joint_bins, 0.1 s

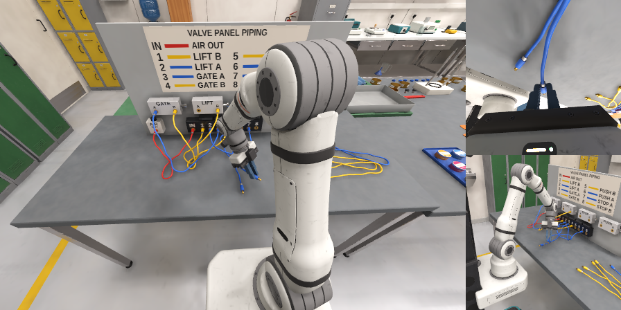R joints -17 18 119 -18 71 157, 405 39 70, -33 -40 -85, 77 -64 0, 13. Torso joints 405. Base. Head -3 46. Camera 4 145 597, 70 -4 -72, -6 -100 0

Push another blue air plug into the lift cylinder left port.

121 125 124 122 132 116 0 128 128 128 128 128 128
